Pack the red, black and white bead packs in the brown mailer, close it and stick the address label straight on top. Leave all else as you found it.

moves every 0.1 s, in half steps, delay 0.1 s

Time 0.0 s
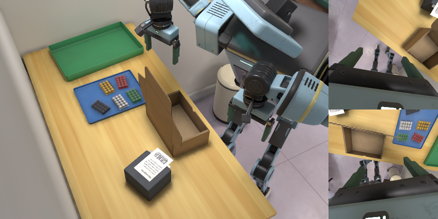C549 R494701488500600500422500563110e493653565 L560716417500600500423500564110e628675384

hold
B501502496
B504507487
B509514475
B513521464
B516526454
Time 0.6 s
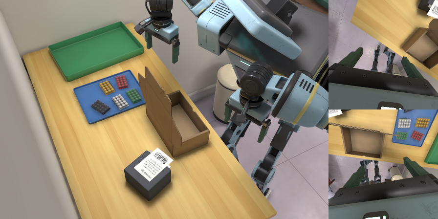C549 R494701490500600500427500568110e499653567 L555716415500600500428500569110e622675377

B519529447
B521531443
B521531442
B520530443
B518528448
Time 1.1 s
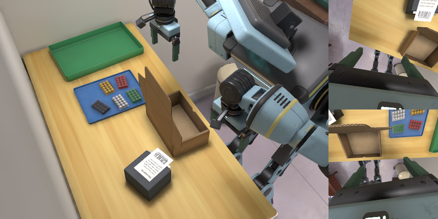C549 R497701496500600500443500582110e518653570 L541716409501600500444500583110e597675358

B516525455
B512519465
B508513476
B504506488
hold
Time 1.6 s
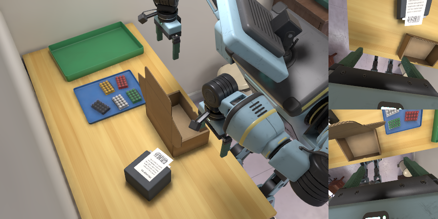C549 R499701498500600500453500588110e528653570 L532716407501600500454500589110e582675350

hold
hold
hold
hold
R499500502
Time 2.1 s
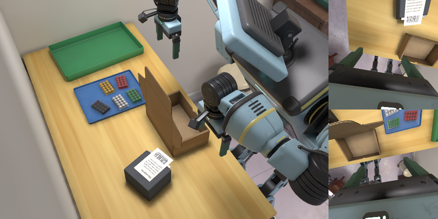C549 R499701499500600500453500588110e528653570 L532716408500600500454500589110e582675350

R495498506
R492496512499500502500
R487496518497500503500e510506516
R481494526496498505500e514508520
R476492535496498505500e516512527
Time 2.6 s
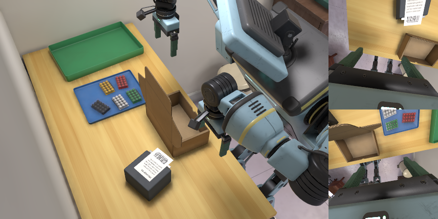C549 R495700504497600498453501588110e530655573 L532716408500600500454500589110e582675350

R472494542493498505500e517518530
R468494549493498505500e520522535
R468496556495496506500e519526537
R468498562495496506500e520530538
R467502566492494506500e520538541
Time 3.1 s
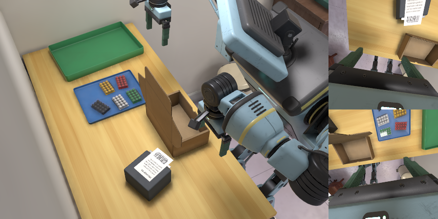C549 R487699517493599492450504587110e535661583 L532716408500600500454500589110e582675350

R466508571492492506500e517546541
R467516572493492505500e514548539
R469524571493490505500e511552536
R469530568493486505500e507556532
R468538562495482503500e502560528
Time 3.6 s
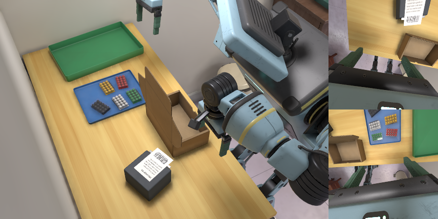C549 R478704536490598483441508581110e538676593 L532716408500600500454500589110e582675350

R469546555495480503500e495564522
R471552546496478502500e493562518
R472556536496474502500e485562511
R471558525497472500500e478562505
R470560514499470502500e469560497
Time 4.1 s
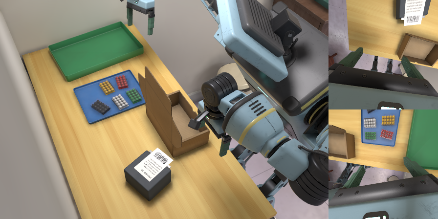C549 R470719547494597476424511564110e535694597 L532716408500600500454500589110e582675350

R469560502500466503500e468558494
R470558492503464503500e464550487
R470554485503464503500
R470548477503462503500e456540478
R469540471506460502500e455532472 Le502496501
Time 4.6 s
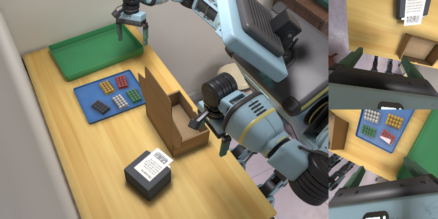C549 R461734544500597476407509534110e524707593 L532716408500600500454500589110e582675350

R471534470509462505500e457520471
R469528466510458506500e455518467
R470522464510460506500e459510468
R475516468512466505500e463502469
R478510471512468505500e468500470
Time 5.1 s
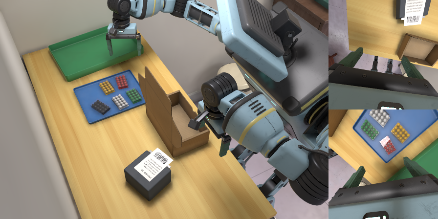C549 R454741535503599486400503499110e513711584 L532716408500600500454500589110e582675350

R479506472512470505500e468494470
R481502476510474503500e475494474
R483498480509478505500e478494476
R485498484509480505500e483490480 Le500502500
R488498487507484504500e485488484
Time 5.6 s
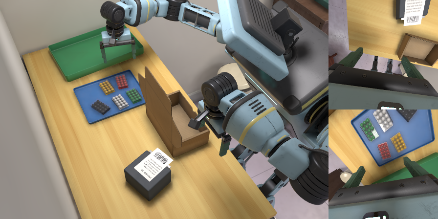C549 R449741528502600496403500475110e506709577 L532716408501600500454500589110e582674350

R491496489506488502500
R494496492506490502500
R495498496
hold
R500500500
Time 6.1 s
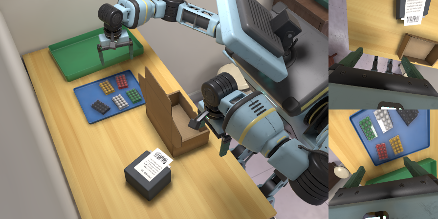C549 R447740527500600500405500468110e504708574 L532716408500600500454500589110e582675350

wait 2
R504524498500500500465
R507548495500500500460
R507556495500502500460
R505550497500502500470
R504532498
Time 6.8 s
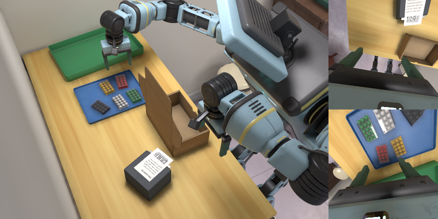C549 R448750526500600500405500469070e506711576 L532716408500600500454500589110e582675350

hold
hold
hold
R500538500500498500500
R500576500
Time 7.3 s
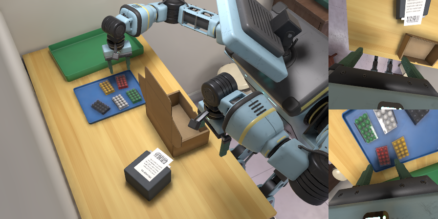C549 R449758526500600500405500468062e506712577 L532716408500600500454500589110e582675350

R500586500500498500500
R500572500e505510504
R500546500
R500522500
R500508500
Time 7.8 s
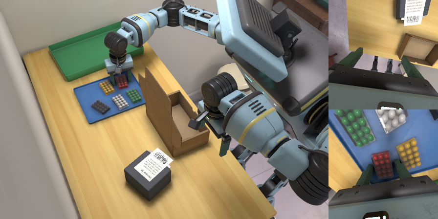C549 R449772526500600500406500467062e507715577 L532716408500600500454500589110e582675350

hold
hold
R500504500500500500475
hold
hold
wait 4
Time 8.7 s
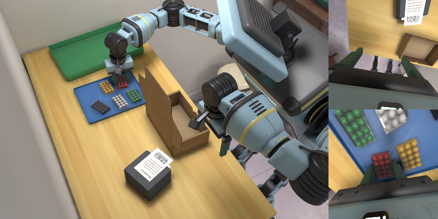C549 R449772526500600500406500467046e507715577 L532716408500600500454500589110e582675350

hold
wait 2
R502466501
R506432500500504500500
R522424495500516500500
R542440491500528500500
